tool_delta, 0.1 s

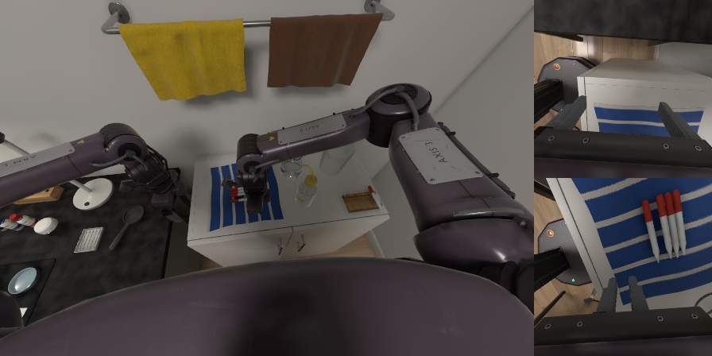R -34 599 260, -1 100 1, 7 0 100, 18. L -298 564 259, 0 100 0, -11 0 99, 110. Base. Camera 1037, 0 84 54, 100 0 0

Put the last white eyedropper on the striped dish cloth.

R460476491501500514500 L500500500500500500500 B500500500
